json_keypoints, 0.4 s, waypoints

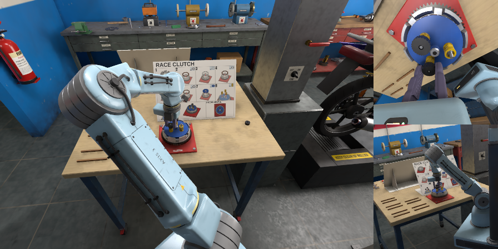R 468 -185 105, 0 -1 -100, -87 -49 0, 24. Head -40 42. Camera 4 131 610, 57 -48 -67, -64 -76 0
{"arm": {"points": [467.7, -183.7, 224.8, 487.6, -173.6, 104.9, 448.9, -195.4, 104.8]}, "head": [-0.700, 0.732]}

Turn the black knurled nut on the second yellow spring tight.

{"arm": {"points": [467.2, -183.5, 223.9, 493.5, -169.8, 103.9, 441.6, -199.0, 103.9]}, "head": [-0.697, 0.733]}
